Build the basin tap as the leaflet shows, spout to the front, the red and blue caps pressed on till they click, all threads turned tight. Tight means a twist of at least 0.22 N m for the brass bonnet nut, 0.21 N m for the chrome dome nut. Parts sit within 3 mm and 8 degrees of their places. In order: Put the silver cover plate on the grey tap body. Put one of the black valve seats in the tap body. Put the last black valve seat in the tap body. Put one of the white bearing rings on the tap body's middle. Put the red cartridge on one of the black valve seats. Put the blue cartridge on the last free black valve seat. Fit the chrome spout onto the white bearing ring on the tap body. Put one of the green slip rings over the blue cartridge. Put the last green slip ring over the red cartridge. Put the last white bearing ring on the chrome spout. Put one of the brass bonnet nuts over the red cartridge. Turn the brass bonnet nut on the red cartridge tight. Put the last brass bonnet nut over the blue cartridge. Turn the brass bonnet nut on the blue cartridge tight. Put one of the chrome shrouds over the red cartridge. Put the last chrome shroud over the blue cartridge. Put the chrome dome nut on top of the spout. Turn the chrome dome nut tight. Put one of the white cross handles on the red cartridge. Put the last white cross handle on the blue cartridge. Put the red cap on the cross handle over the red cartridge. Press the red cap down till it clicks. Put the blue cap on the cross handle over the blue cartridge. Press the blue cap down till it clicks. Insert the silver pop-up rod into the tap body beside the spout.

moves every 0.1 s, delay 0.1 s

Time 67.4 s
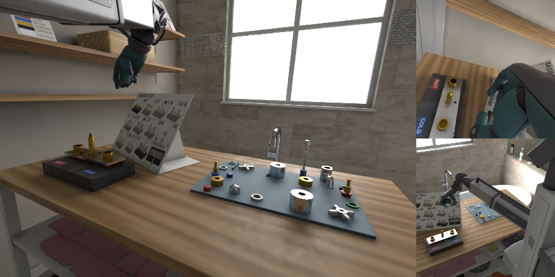C513 R437499414485597481436506577013t517525604i517570605m506536586r491531578l482532570e461454381

R554500492500512499500
R554501493500512499500
R554501493500512499500
R553500492500512500500
R553500492501512500500
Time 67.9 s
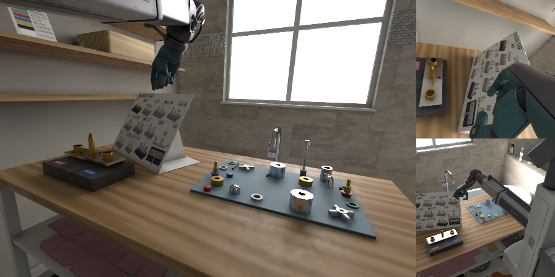C513 R465499409481597485456506590013t517525604i517570605m506536586r491531578l482532570e483455370

R554500493501512499500
R553501493500512499500
R553501492500513500500
R554500492500513500500
R554500492500512499500
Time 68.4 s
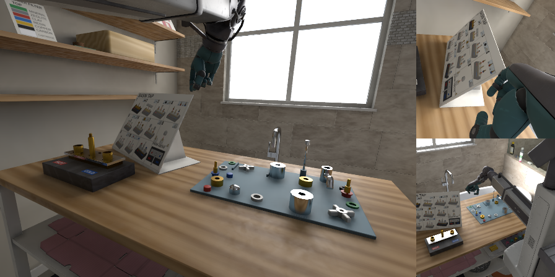C513 R497500404477597491481504598013t517525604i517570605m506536586r491531578l482532570e507455360

R554500492500512499500
R553501492500512499500
R553501493500512499500
R553500493500512499500
R553500492500513499500
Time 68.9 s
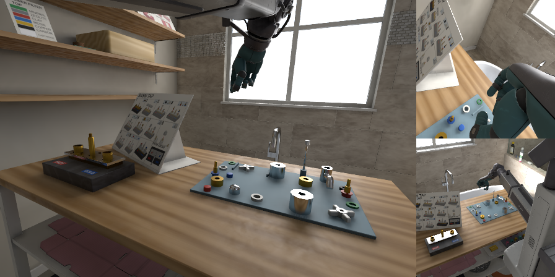C513 R526500400477597497504504600013t517525604i517570605m506536586r491531578l482532570e526455353

R553501492500513499500
R553501492500512499500
R553500493501512499500
R553500493501512499500
R553501492500513499500
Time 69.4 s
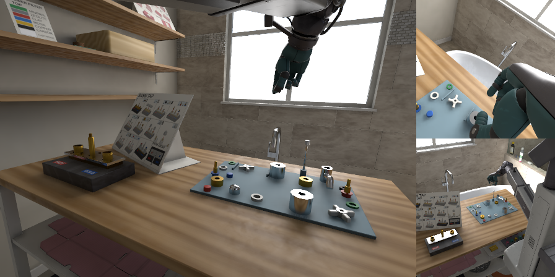C513 R552500395477597502525503597013t517525604i517570605m506536586r491531578l482532570e541455348

R553501492500513500500
R552501492500512500500
R552501493500512499500
R552503493500513499500
R549510493500514499500
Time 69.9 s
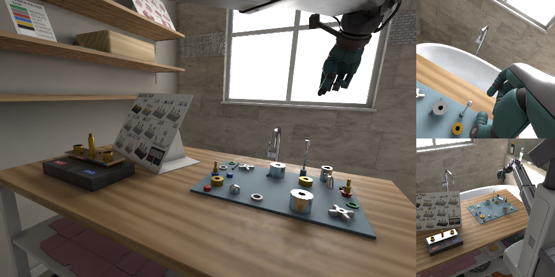C513 R583501390479597508549504587013t517525604i517570605m506536586r491531578l482532570e565456344

R545521493501515499500
R532534495501515498500
R520545497500515498500
R511551498500514499500
R506553499500513499500
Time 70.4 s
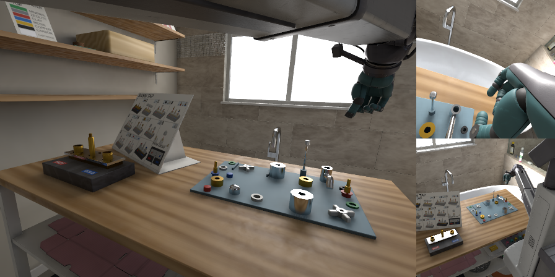C513 R599517387482597514569502572013t517525604i517570605m506536586r491531578l482532570e571467342

R504553500500512499500
R504553500500512499500
R504553499500512499500
R504552499500512499500
R503548499500510499500
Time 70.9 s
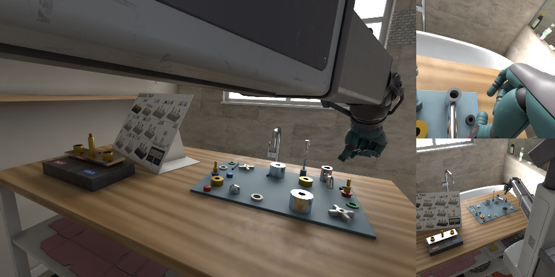C513 R602546387487598517584501554013t517525604i517570605m506536586r491531578l482532570e568493344

R502541499500507499500
R501524499
hold
hold
hold
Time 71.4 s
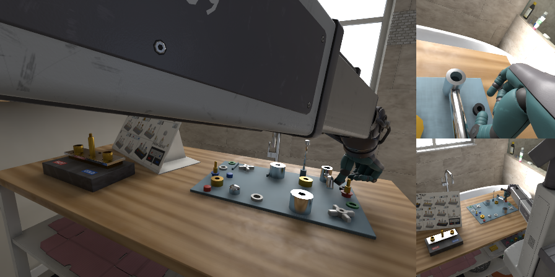C513 R603560386490598519588500547013t517525604i517570605m506536586r491531578l482532570e566507345

hold
hold
hold
R500501501
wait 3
R500508500
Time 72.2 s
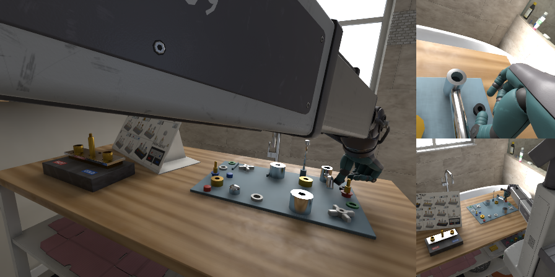C513 R602561387490598518588500547013t517525604i517570605m506536586r491531578l482532570e566507345

R499515500
R499515500
R500511500
R501508500
R500506500
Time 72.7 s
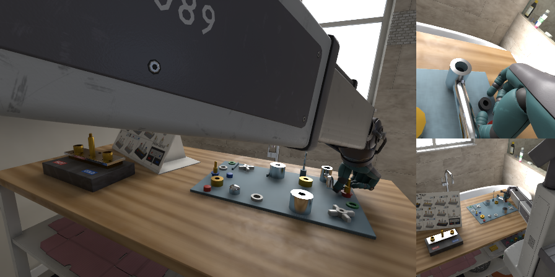C513 R602567387490598519588500547013t517525604i517570605m506536586r491531578l482532570e566513345

R500503500
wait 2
R500502500i500500501
Rt500502500i500499501
Rt500505500i500496500
hold
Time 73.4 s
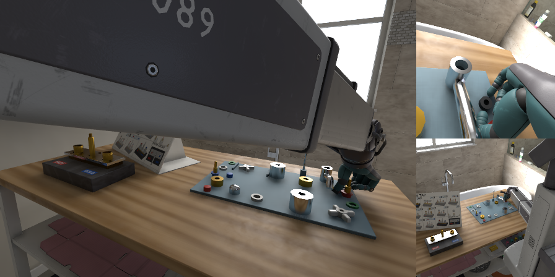C513 R602567387490598519588500547011t517527604i517570605m506536586r491531578l482532570e566513345

Ri500495500
Rt500502500
Ri501496500
Rt500502500i501495499
Rt500502500
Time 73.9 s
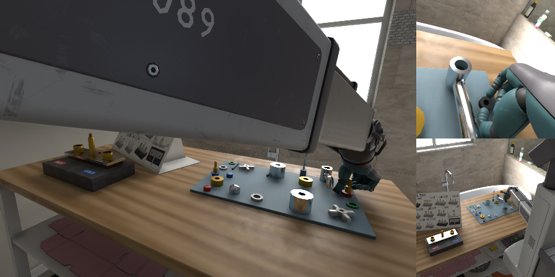C513 R602567387490598519588500547005t518531604i518565605m506536586r491531578l482532570e566513345

Ri499500500
R500501500t500500499i500498499m500500499r500500498
Rt500501499i500497499m500498496r501499496l501499497
R500497500i501496499m500498496l501499496
R500492500m500498496r500499496
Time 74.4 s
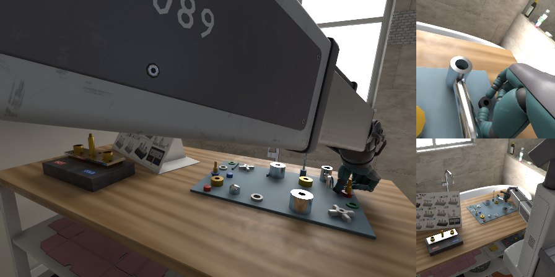C513 R602567386490598518588500547003t518531604i518564604m506535583r492531576l482531567e566513345

R499482501i500498499m500499496r500499496l501500497
R498471501500499500500t500503499i500498499r500499496
R496460501500498500500m500500497r500499496l501500498
R495451501500497500500i500498500r500500497
R494447501500497501500
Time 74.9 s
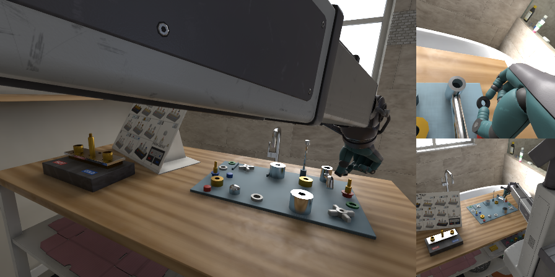C513 R601549387490598518587500549001t518532604i518563604m506534579r492529571l483531563e564498344

R492447501500497501500
R486450502500496500500
R477455502500496500500
R465468503500496500500i501497499
R454482504500496500500t500503498i501496498m500499499r500500498l501500500
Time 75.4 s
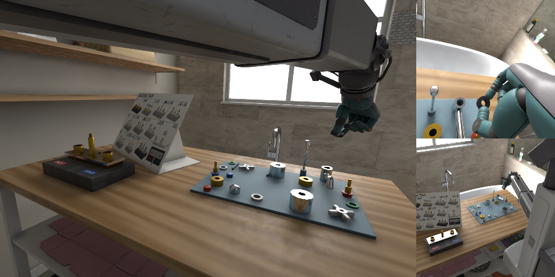C513 R589524388488598517584500555001t518533604i518563605m506534578r492530571l483531563e556476344

R449492505500496501500m500499498r500500497l501500499
R447497505500497501500
R447500504500497500500
R447500504500496500500
R447500505500496501500
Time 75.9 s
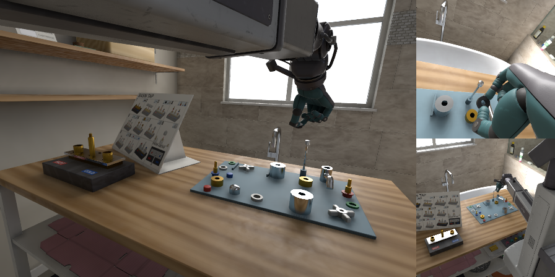C513 R560522391488598517580500560000t518533604i519562604m507533576r492529569l483531562e531475343

R448500505500497501500
R448500504500497501500
R448500504500497501500
R448500504500496501500
R448500505500496500500
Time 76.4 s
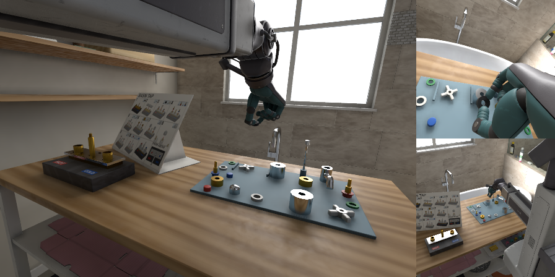C513 R534522393487598516577500564000t518533604i519562604m507533576r492529569l483531562e511474343

R447500505500497501500
R448500504500497501500
R448500504500496501500
R448500504500496501500
R448500505500497501500
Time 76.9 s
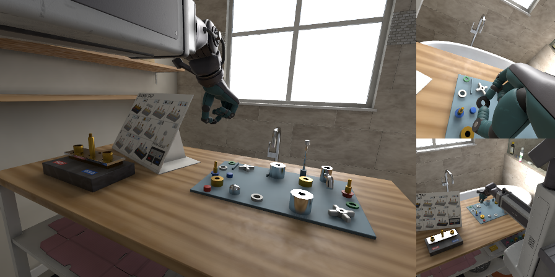C513 R502521396486598515572500569000t518533604i519562604m507533576r492529569l483531562e484475343

R448499505500497501500
R448499504500496501500
R448500504500496501500
R449500505500497501500
R448499505500497501500
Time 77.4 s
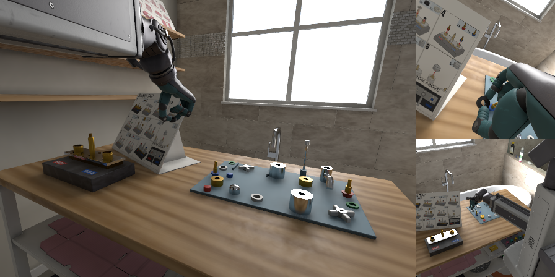C513 R472521399485598514568500573000t518533604i519562604m507533576r492529569l483531562e462474344

R447499504500496501500
R448500504500496500500
R449500505500496501500
R449502505500496501500
R452511504500496501500
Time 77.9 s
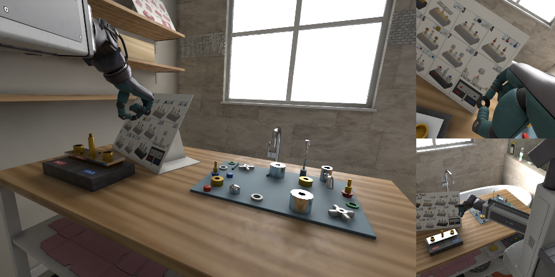C513 R446521402484598514564500577000t518533604i519562604m507533576r492529569l483531562e444474346

R456522503500496501500
R468535503500496501500
R480544502500497501500
R490543501500498501500
R494534500500498501500
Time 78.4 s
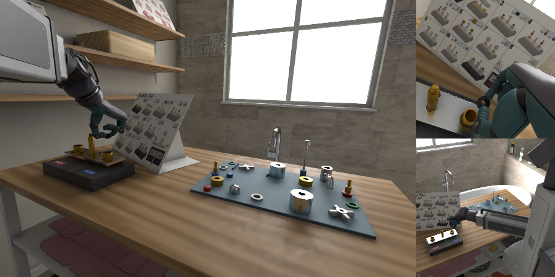C513 R426540404483598513559500581000t518533604i519562604m507533576r492529569l483531562e428490348

R498518500
R501505500
Ri500498499m500500499r499500498
Ri500498500m500500501r499500499
Rl500500501
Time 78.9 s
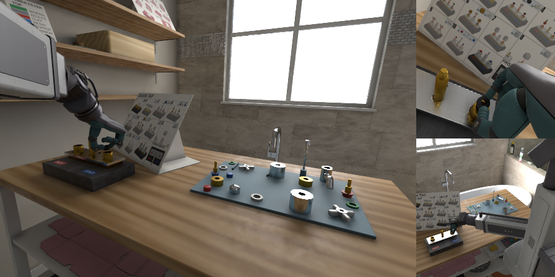C513 R425545403482598512558500582000t518533604i518562604m507533576r492529569l483531562e428494348

Rl501500502
R502500501r500501500
hold
hold
hold
R502501500493500501500
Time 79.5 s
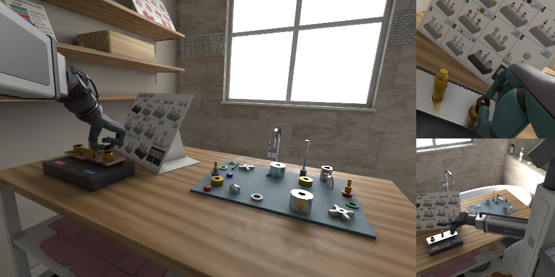C513 R426545404482598512558500582000t518533604i518563605m507533577r492530570l483531563e428494348

R503503499487500502500
R503503500485500503500
R502503500485500503500
R502504500491500502500
R502504500497500501500
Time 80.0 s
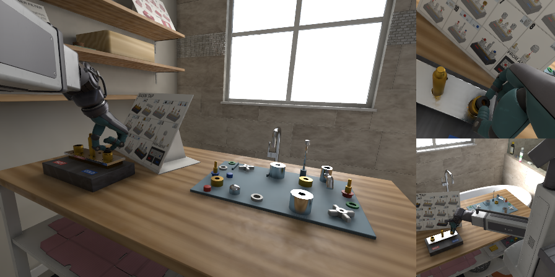C513 R426547402478597491557521579000t518533604i518563605m507533577r492530570l483531563e430490358

R501502499499500500500
hold
R501501500
hold
Rt500502499r500500499
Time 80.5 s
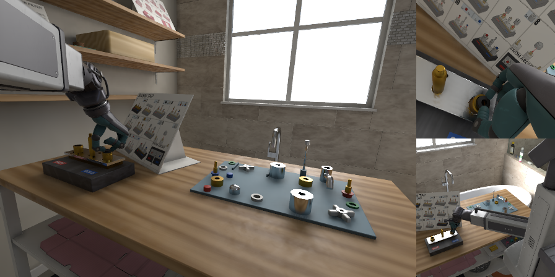C513 R426547402478597489557522579000t518533604i518562604m507533577r492530570l483531563e430491359

Rt500501500i500499500r500500499l500500501
R501500500t500500499i500501500r499500500l499500500
R501499500t500499499r499500500l501500500
Ri500502500r501500500l501500500
R502498501t500498500r501500500l501500500
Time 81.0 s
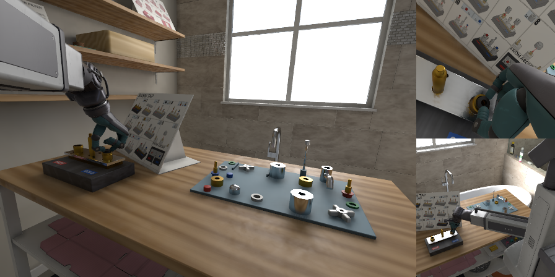C513 R426547402478597489557522579001t518532604i518563605m507533577r492530570l482530563e430490359

R502494501500499500500i500502500
R504478501501496500500t500495501i499505501m500501503r499500503l500501502
R507461502501493500500t499493501i498508501m500502506l500501505
R510452502502491500500t499491502i499509500m500502507r499501503l500501506
R510450502502490500500t499494501i499506500m500501503r500501503l500501505
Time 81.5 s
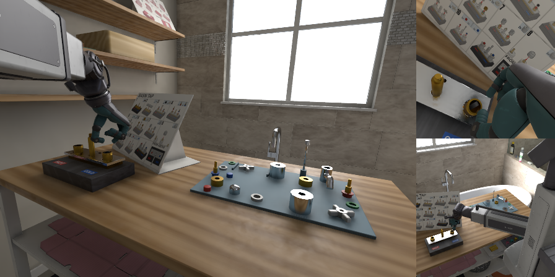C513 R427538403479597489553521582010t518527604i518569605m507534580r492530573l482531565e432483358

R509450502502490500500m500501503r500501503l500501502
R510450503502490500500m500501503l500501502
R515452504502490500500l500501502
R521455506502489500500r500500501
R533465508502488500500
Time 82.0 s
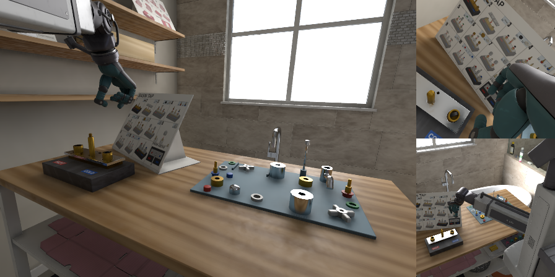C513 R434508404482598489534517592020t517521605i517575605m507536586r492532578l482532570e442458358

R542476510502488500500
R548488512502489501500
R551496513502490501500
R552501512502490500500
R552501512502490500500
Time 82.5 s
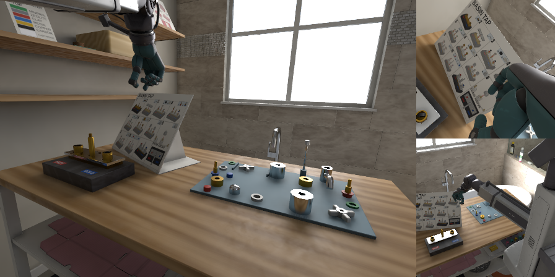C513 R457499409483598489514513598020t517521605i517575605m507536587r492532578l482532570e467453363

R552501512502490500500
R551502512502490500500
R549507511502490500500
R547514511503490501500
R543525510503490501500
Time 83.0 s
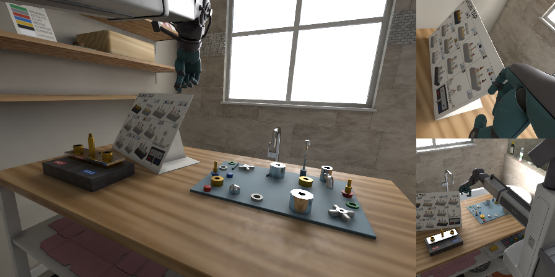C513 R482501415484598489496510599020t517521605i517575605m507536587r492532578l482532570e488454369

R537534508502489501500
R530541506502489501500
R525544505502490501500
R523545505501491501500
R523546505501491501500
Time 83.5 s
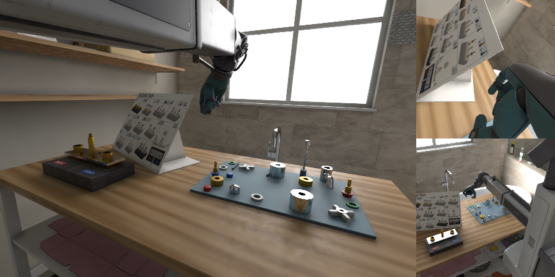C513 R500520419484598490476505597020t517521605i517575605m507536587r492532578l482532570e509471374

R523545505502491500500
R523545505502490500500
R524546505502490501500
R522545505502491501500
R518542504501493501500
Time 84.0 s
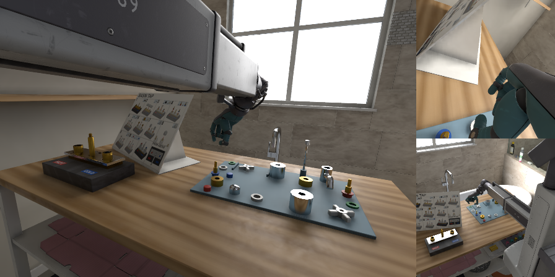C513 R514548422484598491456501590020t517521605i517575605m507536587r492532578l482532570e527498381

R513536502501495501500
R506521501
R502506500500499499500
hold
hold
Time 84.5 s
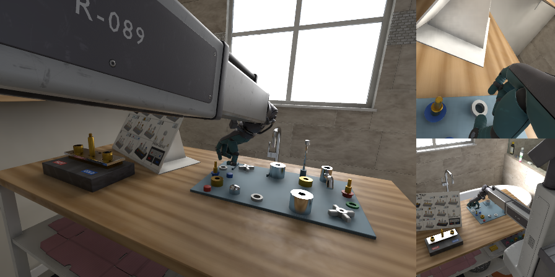C513 R518561422483598491451500587020t517521605i517575605m507536587r492532578l482532570e531507383

hold
R501500500
R501504500
R501512500
R501515500
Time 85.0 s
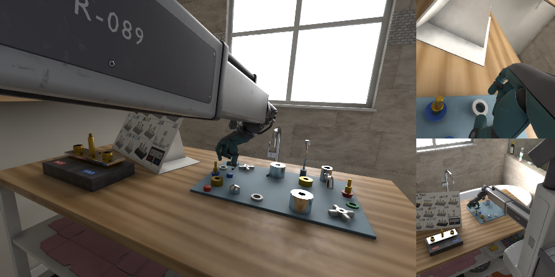C513 R518562422484598490451500587020t517521605i517575605m507536587r492532578l482532570e531508383

R501512500
R501509500
R501506500
R501504500
hold
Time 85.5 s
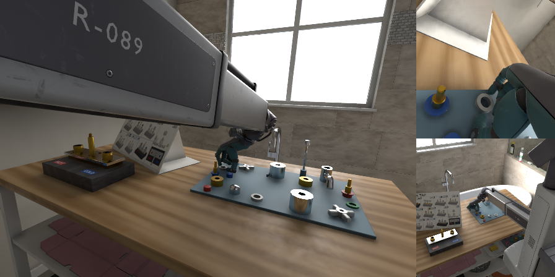C513 R518567422484598490451500587020t517521605i517575605m507536587r492532578l482532570e531513383

hold
R501502500i500499500
Rt500502499i500498500
R500501500t500505499i500495500
hold
R501501500t500504500i500495500
Ri501495500
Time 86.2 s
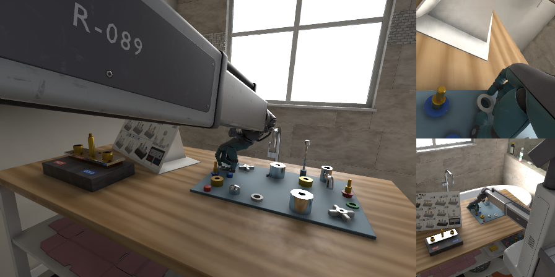C513 R518567423484598491451500587014t517525604i517572605m507536587r492532578l482532570e531513383

hold
Rt501502500i501495500
Rt500502500i500495500
Rt500503500
Rt500500499i500498499m500500499r500499499
Rt501502498i501496498m500499496r500499496l501499497
Rt500502498m500498496
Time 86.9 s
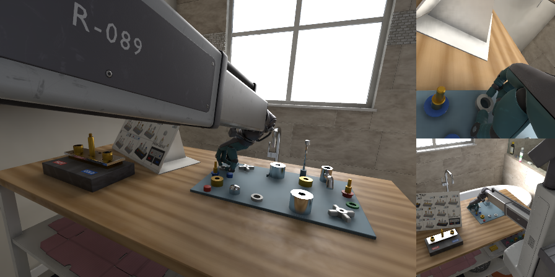C513 R518567423484598491450500587009t517527604i518567605m507536585r492531577l482532569e531513383

Rt500504499i501495499m500498496r500499496l502499496
R501497500m500498496r500499496l502500496
R501491500m500498496r500499496l501500496
R500482500t500503499i500497499m500499496r500499496l501499496
R498472499500501500500t500502499i500498499m500500497r500499496l500500497
